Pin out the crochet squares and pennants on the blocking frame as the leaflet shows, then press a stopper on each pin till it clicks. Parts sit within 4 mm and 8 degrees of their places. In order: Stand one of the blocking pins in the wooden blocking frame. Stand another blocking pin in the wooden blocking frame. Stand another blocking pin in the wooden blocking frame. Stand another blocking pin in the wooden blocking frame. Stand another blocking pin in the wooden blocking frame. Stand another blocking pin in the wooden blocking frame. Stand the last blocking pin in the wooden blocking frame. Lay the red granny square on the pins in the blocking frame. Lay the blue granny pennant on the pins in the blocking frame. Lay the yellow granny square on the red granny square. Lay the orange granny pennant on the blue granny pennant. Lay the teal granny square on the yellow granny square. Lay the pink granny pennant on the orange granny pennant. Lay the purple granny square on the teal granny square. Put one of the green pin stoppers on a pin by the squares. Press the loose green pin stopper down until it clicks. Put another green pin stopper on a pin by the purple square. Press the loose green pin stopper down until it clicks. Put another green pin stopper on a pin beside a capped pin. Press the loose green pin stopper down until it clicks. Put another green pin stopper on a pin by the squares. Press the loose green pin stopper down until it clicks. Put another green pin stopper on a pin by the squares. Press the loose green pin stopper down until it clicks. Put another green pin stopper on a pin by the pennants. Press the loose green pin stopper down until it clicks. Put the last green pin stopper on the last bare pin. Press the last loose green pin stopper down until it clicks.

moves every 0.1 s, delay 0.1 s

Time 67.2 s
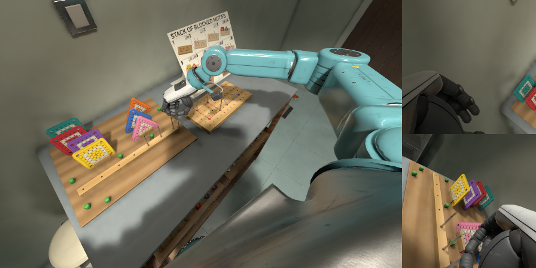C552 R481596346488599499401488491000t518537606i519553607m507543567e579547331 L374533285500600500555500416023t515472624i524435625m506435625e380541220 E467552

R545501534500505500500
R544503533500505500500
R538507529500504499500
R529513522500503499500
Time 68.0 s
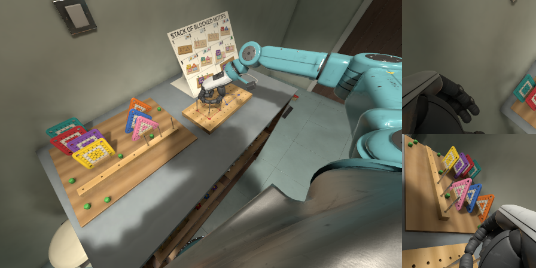C552 R509603367488599500401488501000t518537606i519553607m507543567e592547324 L374533285500600500555500416023t515472624i524435625m506435625e380541220 E467552

hold
R500500500
R500500500
R500502499
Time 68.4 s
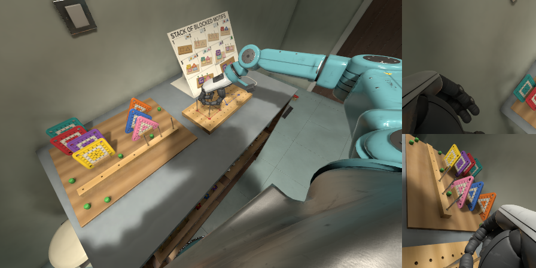C552 R509604367489599500401489501000t518537606i519553607m507543567e592548324 L374533285500600500555500416023t515472624i524435625m506435625e380541220 E467552

R501504498501500499500
R501506499
R501506500
R500506500
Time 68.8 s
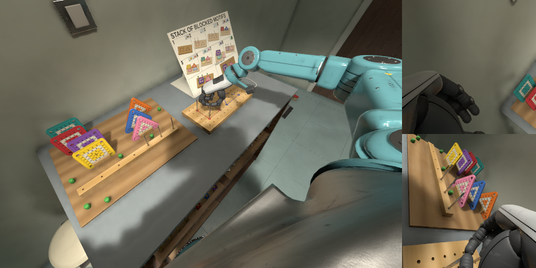C552 R509605367489599501401489501000t518537606i519553607m507543567e592548324 L374533285500600500555500416023t515472624i524435625m506435625e380541220 E467552

R500506500
R500506500
R500506500
R500506500
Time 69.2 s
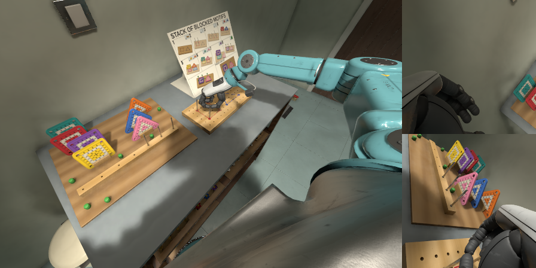C552 R509608367489599501401489501000t518537606i519553607m507543567e592549324 L374533285500600500555500416023t515472624i524435625m506435625e380541220 E467552

R500506500
R500505500
R500504500
hold
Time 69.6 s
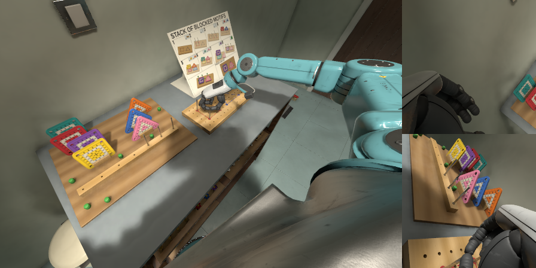C552 R509610367489599501401489501000t518537606i519553607m507543567e591550324 L374533285500600500555500416023t515472624i524435625m506435625e380541220 E467552

hold
Rt500502500
Rt500501500i500499500
Rt500499500i500501500
hold
Rt500498500i500502500
Rt500497501i499502500
Rt500496500i499504500
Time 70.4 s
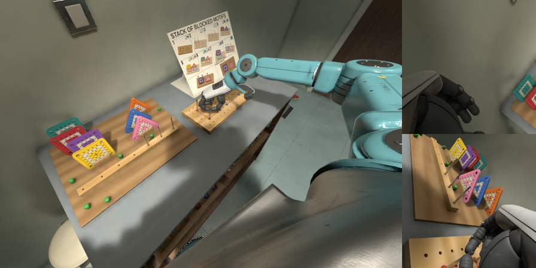C552 R509611367489599501401489501000t518535606i519555607m507543567e591550324 L374533285500600500555500416023t515472624i524435625m506435625e380541220 E467552

Rt500494501i499508500m500500502
Rt500496500i499508500
Rm499500506
hold
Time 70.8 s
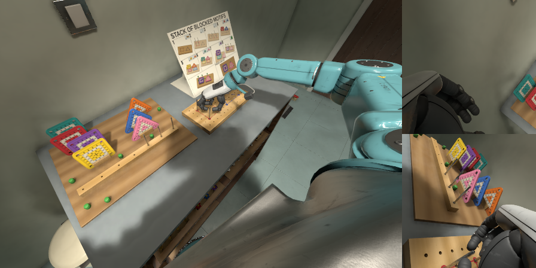C552 R509611367489599501401489501008t518530606i518562607m507543568e591550324 L374533285500600500555500416023t515472624i524435625m506435625e380541220 E467552

Rm500500504
Rm500500502
hold
hold
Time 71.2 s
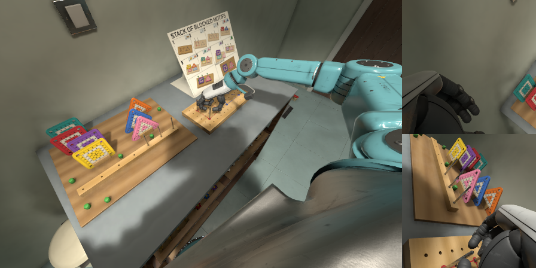C552 R509611367489599501401489501009t518529606i518565607m506543573e591550324 L374533285500600500555500416023t515472624i524435625m506435625e380541220 E467552

hold
hold
R500491500
R500481499
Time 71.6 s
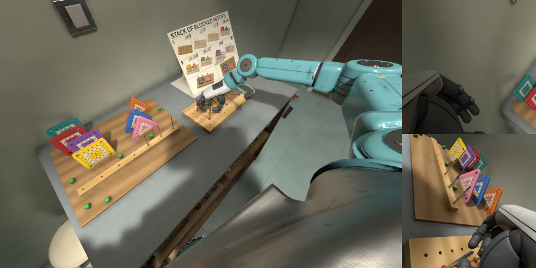C552 R509611367489599501401489501009t518529606i518565607m506543574e591550324 L374533285500600500555500416023t515472624i524435625m506435625e380541220 E467552

R499471499
R495466498500501500500e503485501
R481471493500503500500
R466480487500505500500
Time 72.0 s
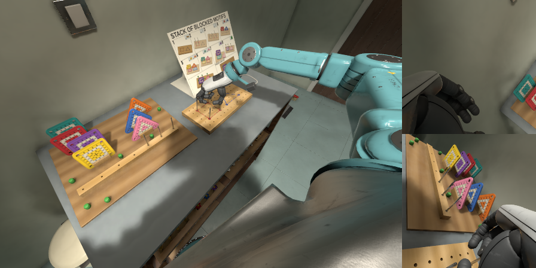C552 R508600366489599501401489502009t518529606i518565607m506543574e593546324 L374533285500600500555500416023t515472624i524435625m506435625e380541220 E467552

R455489483500507501500
R452494483500508501500
R451498482499507501500
R452499482499507501500
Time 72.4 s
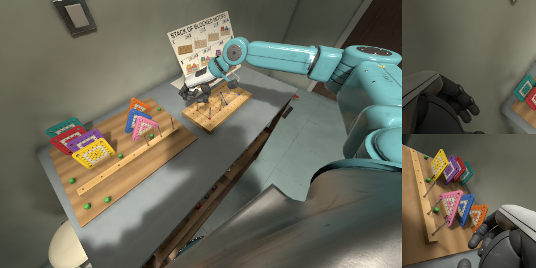C552 R492594360489599502401489511009t518529606i518565607m506543574e585545328 L374533285500600500555500416023t515472624i524435625m506435625e380541220 E467552

R457504484500507500500
R466510487500506500500
R480516492
R492518497e493505501
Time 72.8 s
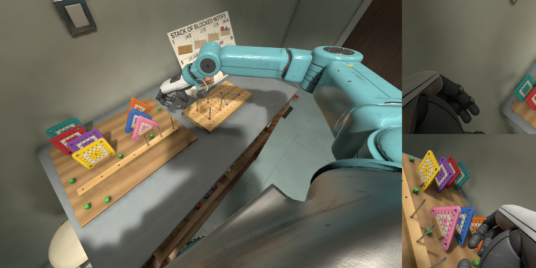C552 R474596353490599502403489520009t518529606i518565607m506543574e573548333 L374533285500600500555500416023t515472624i524435625m506435625e380541220 E467552

R498512499
hold
hold
hold
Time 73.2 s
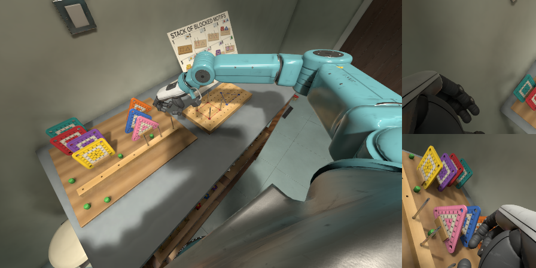C552 R471601352489599502403489521009t518529606i518565607m506543574e570549333 L374533285500600500555500416023t515472624i524435625m506435625e380541220 E467552

R501510501500501500500
R501520501t500503500i500498500
R500524501t500505500i501495500
R500520501
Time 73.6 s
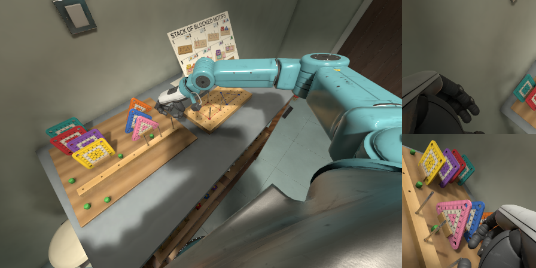C552 R471606353489599502403489522008t518531606i518564607m506543574e570551333 L374533285500600500555500416023t515472624i524435625m506435625e380541220 E467552

R500512500i501496500
Ri500498500
Ri499500500
Rt500499499i500498499m500500499
Rt499500500i500498500m500500501
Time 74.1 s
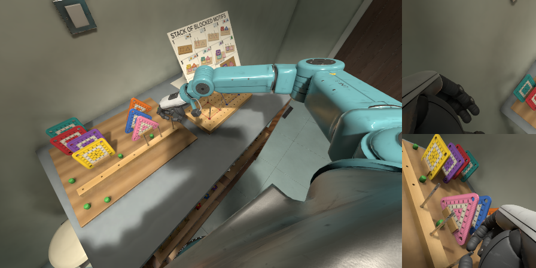C552 R471610353489599502403489522002t518534606i518559607m506543573e570553333 L374533285500600500555500416023t515472624i524435625m506435625e380541220 E467552

Rt500503500i501496500
Rt500504501i500496501
Ri500495500
Rt500503500i500495500
Rt500499499i500499499m500501500
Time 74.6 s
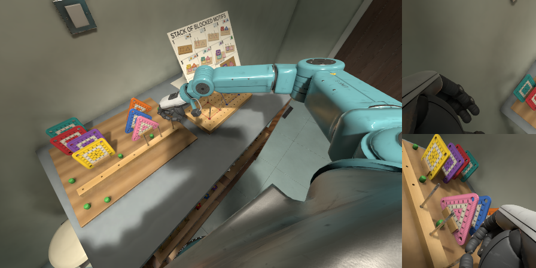C552 R471610353489599502403489522000t518537607i519555608m506543574e570553333 L374533285500600500555500416023t515472624i524435625m506435625e380541220 E467552

Rt500501498i500498498m500500498
Rm500500497
Rt501503499i501497499m500500497
Rm500500497
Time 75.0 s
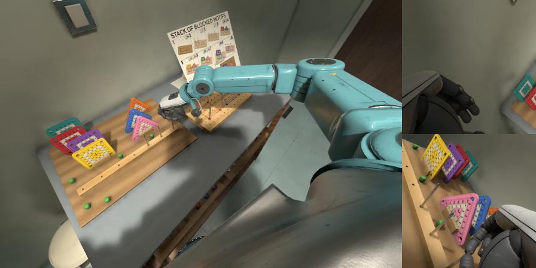C552 R471610353489599503403489522000t517537606i519554607m506543573e570553333 L374533285500600500555500416023t515472624i524435625m506435625e380541220 E467552

Rm500500497
Rm500500497
R500498500m500500497
R500491500
